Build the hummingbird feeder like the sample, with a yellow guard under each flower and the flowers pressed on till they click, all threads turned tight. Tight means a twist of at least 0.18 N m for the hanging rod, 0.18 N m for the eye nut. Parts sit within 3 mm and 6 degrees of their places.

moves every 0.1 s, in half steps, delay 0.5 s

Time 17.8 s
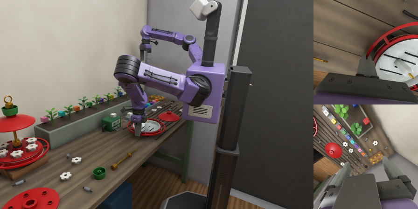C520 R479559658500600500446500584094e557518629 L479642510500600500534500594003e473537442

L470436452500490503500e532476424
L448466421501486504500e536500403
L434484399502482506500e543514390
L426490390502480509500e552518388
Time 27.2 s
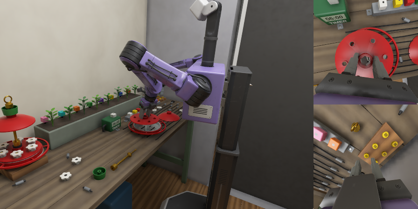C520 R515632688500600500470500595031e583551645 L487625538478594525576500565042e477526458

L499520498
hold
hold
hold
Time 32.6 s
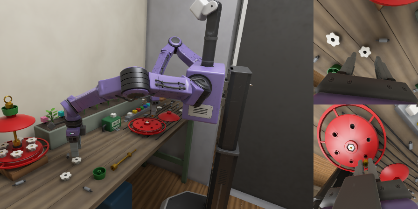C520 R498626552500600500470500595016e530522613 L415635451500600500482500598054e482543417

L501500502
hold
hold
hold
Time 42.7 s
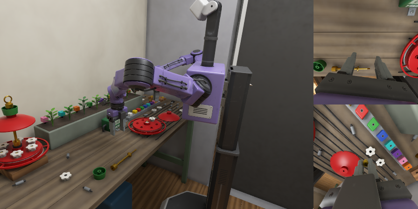C520 R503624611500600501456499590016e577542644 L453627484500600501563499578054e485536416

R456506367497492500500e386480419 L429514390498482501500
R450510369497492500500e389492414 L429516390498482501500
R448512373497494500500e398504412 L428518389500480500500
R452512393498494501500 L428518392500480500500
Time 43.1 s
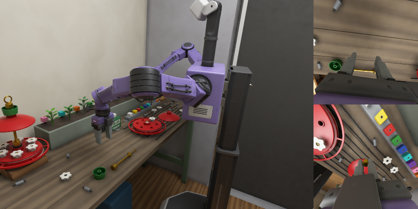C520 R498624588500600501453499588016e557531637 L440628464500600500553499584054e491540407

R460512417 L430520395498480501500
R475508451498496501500 L441518412498482501500
R489504476497498500500 L455514433498486501500
L473508463498492501500
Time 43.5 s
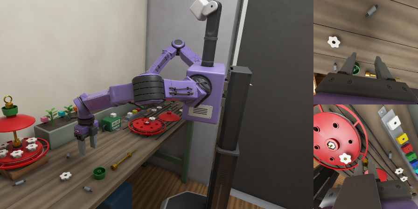C520 R490624566501600501449499586016e537526623 L428631445500600501544499590054e493545403

L489502486498496501500
hold
hold
hold
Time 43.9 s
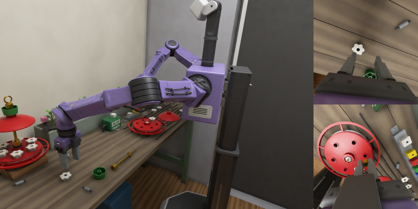C520 R483626552500600501446499584016e525527611 L416634427501600501533499594054e491547404

hold
R500522503
R500544503 L500500500
R500558503e481528495
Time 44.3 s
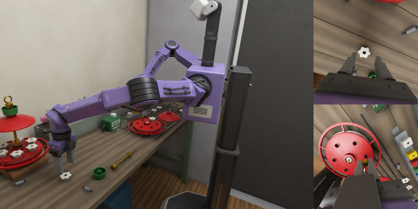C520 R483626552500600500446500584016e525528610 L414635424500600500530500595054e489548406

R498552501e483528498
R500534500
hold
hold
hold
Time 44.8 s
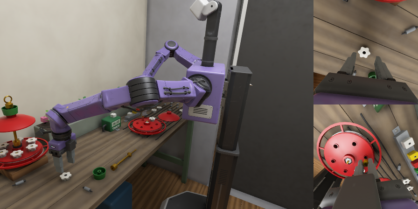C520 R483629552501600500446500584016e523529610 L414635424500600500530500595054e489548406

hold
L496508495
L494518492
L494540492
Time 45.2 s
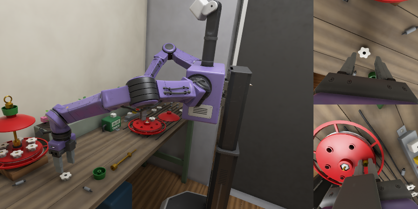C520 R483636552501600500446500584016e521533609 L414635424500600500530500595054e489548406

L498554497
L500556497
L502542499
L500524500
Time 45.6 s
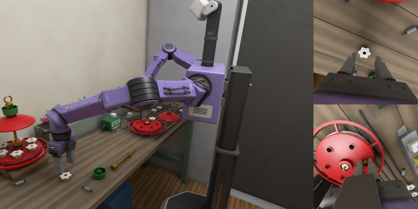C520 R483636552500600500446500584016e521533609 L413636424500600500530500595054e489548406

R500502500498500501512 L501512502500500500460
L500504500500500500460
L500500500500502500461e503508495
Le502508496
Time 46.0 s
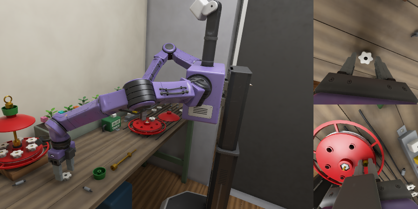C520 R483636552501600500446500584016e521533609 L413644423500600500530500595054e487551408

R500498500
L500500500
hold
hold
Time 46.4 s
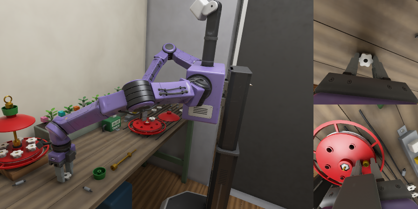C520 R483636552500600500446500584028e521533610 L413646423500600500530500595039e486552409

hold
hold
R500472500 L500462500
R501444507500500500503 L504428505500498500500
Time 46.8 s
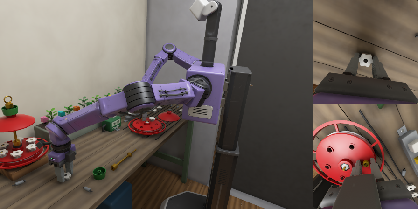C520 R483636552500600500446500584028e521533610 L413646423500600500531500595039e486553409

R503432533500502500500 L516420530500496500500
R508442565500504500500e554476552 L534444560500494500500
R510456597500506500500e567486569 L549466589500494500500
R509464618e578494576 L553476603500494500500
R509470625502506499500e582502575 L558478610500494500500
R510474627502506499500e586510570 L559480611499494498500e501480507
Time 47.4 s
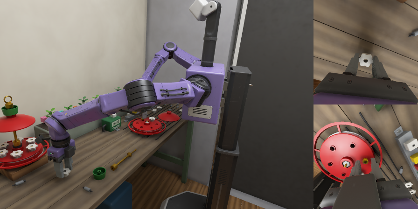C520 R483631553500600500446500584031e523531610 L413639423500600500530500595039e487551407

R510478627502508499500e585516563 L561482610500494500500e493478513
R510484629e584522556 L559484611502494499500e486474521
R509486631502506499500e581524551 L559484611502494499500e482470529
R510490632503506500500e577528543 L561486613502492499500
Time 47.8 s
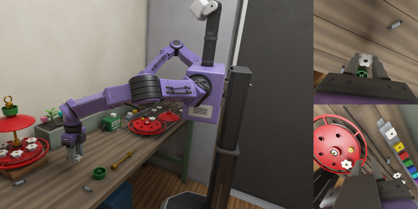C520 R484623569500600499449500586031e534527621 L421633438500600500527500596039e491546405

R510494632503508500500e572530537 L561488613
R510496632e568532531 L561490610502494499500
R510498632502506499500e558534526 L561490610502494499500
R510500632502506499500 L559490611502492499500
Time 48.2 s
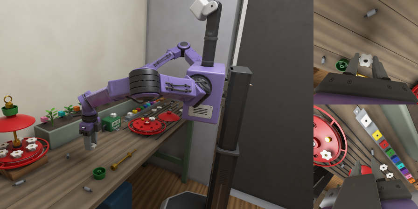C520 R486619591500600499452501588031e549530633 L432630457500600500523500597039e490541407

R510504632502508499500 L559492611500492500500
R510506632502508499500 L561492613500494500500
R510508632 L562494611500494500500
R510510632503506500500e516526508 L561494610502494499500e479478590
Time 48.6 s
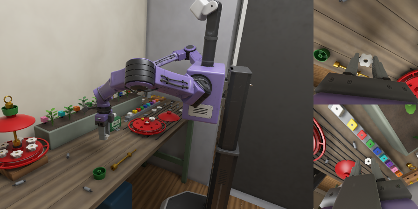C520 R488617614500600500455500590031e562535640 L442628477500600500519500598039e486536414

R511514631503506500500 L561496610502494499500e482484590
R510516629501508502500 L559496611502494499500e486488595
R510518629500506500500 L561498613502494499500e491490601
R509522628500506500500 L559498611500492500500e497492604
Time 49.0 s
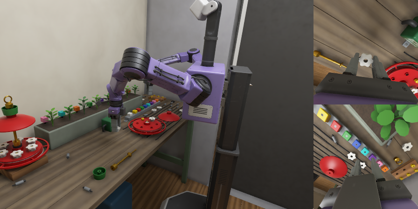C520 R490618637500600499459501591031e570540643 L453626497500600499515501599039e481529428

R509526628502506499500 L560500613
R508530626503508500500 L559502611501494502500
R508536626 L559506611503494500500
R507540619503506500500 L558508607503492500500
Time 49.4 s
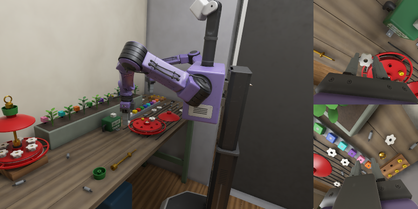C520 R492620660500600499463501593031e572544644 L463625516500600499511501599039e478526445

R505540600503506500500 L549508591502494499500
R504534576503506500500 L537508570502494499500e512516564
R499522544 L522506541e504514535
hold
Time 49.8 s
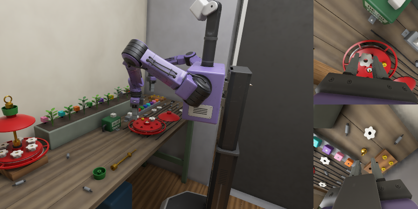C520 R494625682501600499467501594031e566547644 L474626536500600499507501600039e478525464

R496500501501500502500
R499498498
hold
L500502500
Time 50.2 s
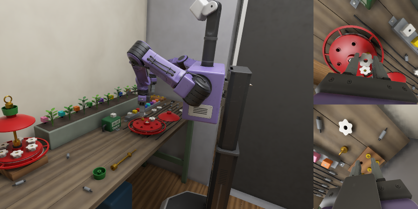C520 R496632699501600499470501595031e553554641 L482627551500600499503501600039e481526480

L499514498
L498528497498498501500
L498538497
L499540498
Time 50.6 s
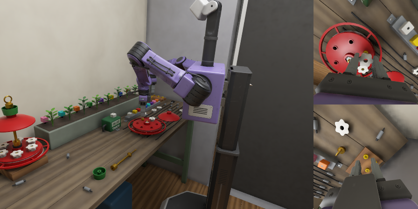C520 R495632700500600500470500595031e550557640 L483627552500600500503500600039e481527481

L500538500
L500536500
L500524500
L499518498
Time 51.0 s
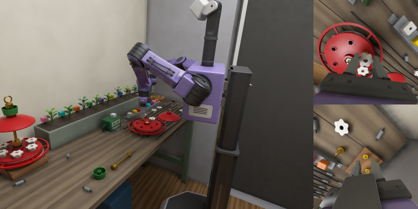C520 R495632700500600500470500595031e550557640 L483630552500600500502500600039e481528482

L499506498
L499492498
L500490500
L500488500500500500500
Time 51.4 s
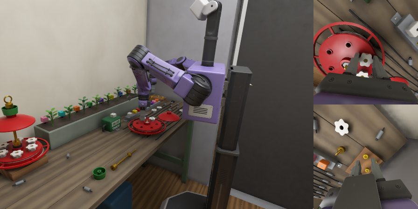C520 R495632700500600500470500595031e550557640 L483635552500600500502500600039e481531484

L502492499
hold
hold
hold
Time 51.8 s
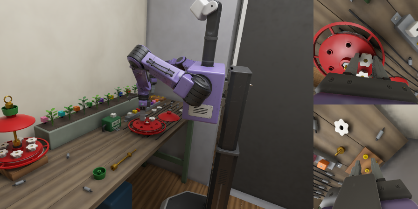C520 R495633700500600500470500595031e550557640 L483635552500600500502500600039e481531484

R500534500
R500562500 L502500499
R499570498 L502506499500502500500
R498552501 L500512500
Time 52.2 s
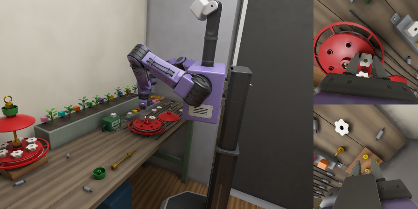C520 R495632700500600500470500595031e550557640 L483634552500600500502500600039e481530484

R500528500 L500512500
R502512499500500500469 L502506499500502500510
R500502500500502500500 L502502499500500500508
hold
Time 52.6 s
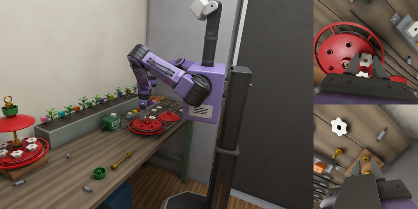C520 R495639700500600500470500595031e549560640 L483634552500600500502500600039e481530484

hold
hold
hold
hold
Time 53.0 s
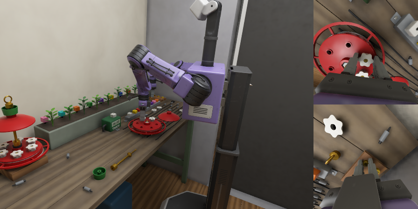C520 R495644700500600500470500595017e546564638 L483635552500600500503500600048e481531484

hold
R502462499 L500472500
R503428495 L499446496500498500481e502474473
R513420472 L495440468500490500500
R530446441e604432533 L491460433500478500500
R538468409500498500500 L485480400500466500500
R539478388 L480490381499458498500
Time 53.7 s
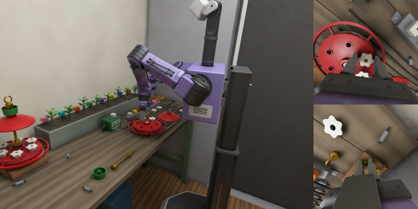C520 R495644700500600500471500596016e546565638 L483635552500600500503500600047e481531484

R535480376 L480494371499454498500
R534484372 L479498366499452498500
R530484370 L479502364500452500500e516468401
R530486370 L478506365498452501500e519476401
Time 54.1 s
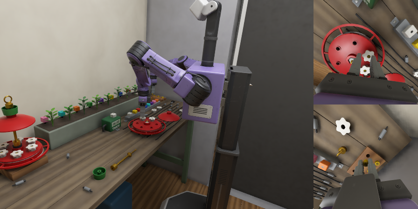C520 R497633697500600500471500596016e556553642 L482627548500600500498500600028e481525478

R527488369 L479510366497452500500
R523488370 L479512366497452500500
R520490370 L478514365499452498500
R520490370 L478516365500452500500
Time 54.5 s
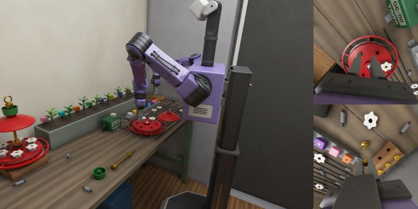C520 R503629677499600501470499595016e578550645 L479626526500600500472500596028e482517462

R519492368 L476520366498452501500e538500412
R516492368 L478522365497452500500
R513494370 L477526368497452500500
R512494369 L479530369497452500500
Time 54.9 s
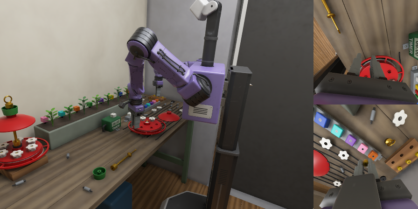C520 R508627654499600501470499595016e590558645 L475627503500600500445500584028e486513444

R510496370 L481532385497456500500
R509496369e433434502 L484528408497458500500
R506498368e414426497 L488520443497438500500e506494498
R503498368e396422487 L493508472497412500500e496480531
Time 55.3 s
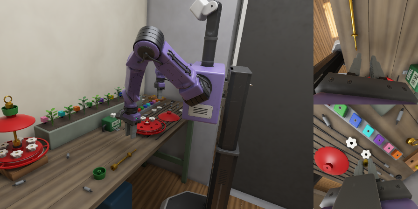C520 R510625631499600501470499595016e593561644 L471630480500600501424499564028e493513428

R499500369e382420473 L497502492497388500500e492468555
R497502370e372424460 L499500498498378501500e492464567
R495502367e367434447 L500500500498376501500
R493502365e366442433 L500500500500376500500
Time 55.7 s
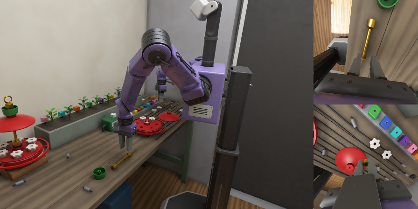C520 R512624608500600501470499595016e585552645 L468635460501600501409500541028e499514418

R491504365e366456420 L500500500500378500500
R488506365e370468409 L499500498500378500500
R481508365e378480400 L500500500500378500500
R477510368e389490394 L500500500500376500500
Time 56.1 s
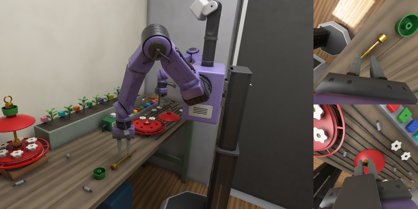C520 R512624585500600501470499595016e566538641 L467636457500600500402500483028e498510425

R475510385e412500404 L500500500500376500500
R479510405e434506422 L500498500500378500500
R486508440 L500498500500378500500
R492504471 L501498502500378500500
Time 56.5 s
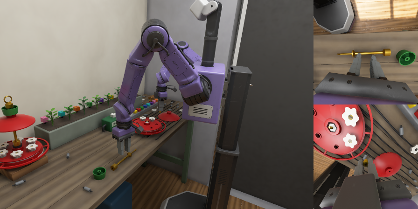C520 R510624562500600501470499595016e542528628 L467636457500600500440500420028e496505437

L501500502500378500500
R499500498 L501500502501380502500
L500500500501412502500
L500500500500452500500
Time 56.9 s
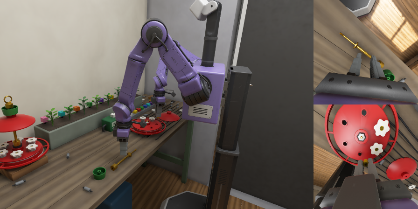C520 R506626542500600501470499595016e526527611 L467637456500600500511500401028e496503447

hold
L500500500500498500500
hold
hold
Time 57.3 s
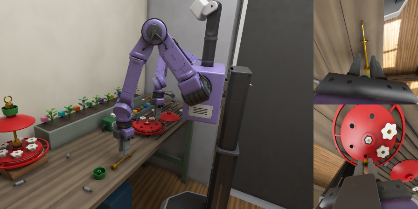C520 R505626539500600500470500595016e523527608 L467636457500600500576500434028e496503454

R500522500
R498542501
R498556501
R500552500e478532492
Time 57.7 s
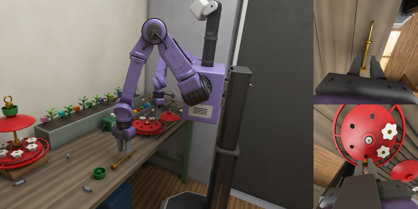C520 R505626539500600500470500595016e523527608 L467636457500600500588500452028e496503456

R500534500
hold
R501504502
hold
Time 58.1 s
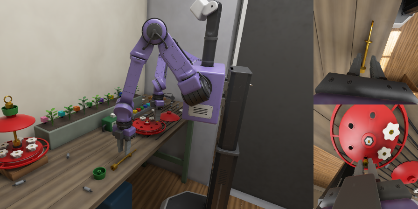C520 R505631539500600500470500595016e522529607 L467636457500600500588500452028e496503456

hold
R500502500500500500512
hold
hold
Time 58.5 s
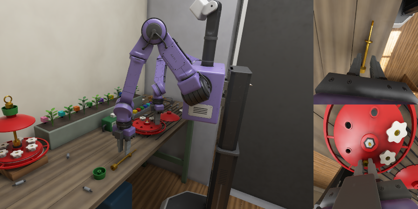C520 R505636539500600500470500595016e519533606 L467636457500600500588500452028e496502456

hold
R500494500
R500470500
R502446506502500499503
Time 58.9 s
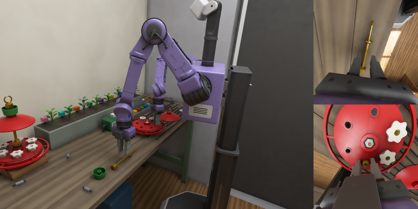C520 R505636539500600500470500595028e519533606 L467636457500600500588500452028e496503456

R504444535500500497500e541472539
R508462568502500496500e555486566
R509480602501500494500e570502590
R513488620502500493500e584506594
R513490627502500493500e596512593
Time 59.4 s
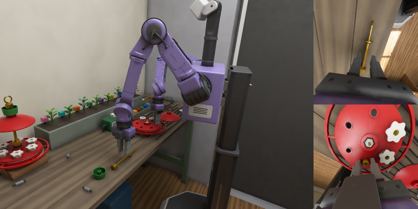C520 R505634539500600500470500595028e520532606 L467636457500600500588500452028e496503456

R514492629504500492500e601518586
R513492627504500492500e603522577
R514494629504500492500e606528567
R514496629504500492500e606532557
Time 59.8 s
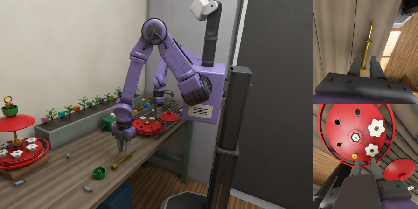C520 R506627551502600500470500595031e528529616 L467636457500600500588500452028e496503456

R513498630505500493500e604538548
R513498630505500493500e598542537
R513498630505500493500e595546530
R513500630504500492500e587550523
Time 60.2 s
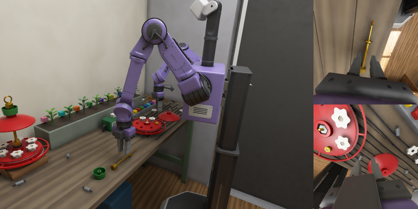C520 R509625573506600501470501595031e546531632 L467636457500600500588500452028e496503456

R513500630504500492500e575548515
R513502630504500492500e563550509
R513504630504500492500
R513504630505500493500
